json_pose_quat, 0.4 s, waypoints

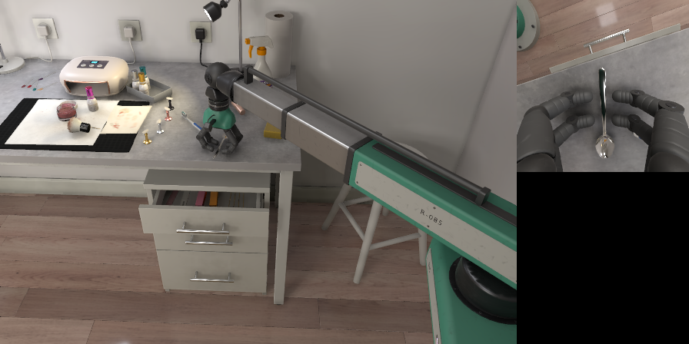R 722 -485 257, 1 6 -100, 99 -11 0, 24, tips 18 -20 130, 18 20 130, -18 19 129, -18 -19 129. Camera 379 615 1090, 15 -76 -63, -98 -20 1
{"arm": {"position": [0.722, -0.485, 0.257], "rotation": [0.021, -0.745, -0.666, -0.023], "gripper": 0.024, "thumb": [0.018, -0.020, 0.130], "index": [0.018, 0.020, 0.130], "middle": [-0.018, 0.019, 0.129], "ring": [-0.018, -0.019, 0.129]}}

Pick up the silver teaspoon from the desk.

{"arm": {"position": [0.722, -0.485, 0.258], "rotation": [0.022, -0.744, -0.668, -0.024], "gripper": 0.017, "thumb": [0.018, -0.015, 0.130], "index": [0.018, 0.015, 0.130], "middle": [-0.018, 0.015, 0.130], "ring": [-0.018, -0.015, 0.130]}}
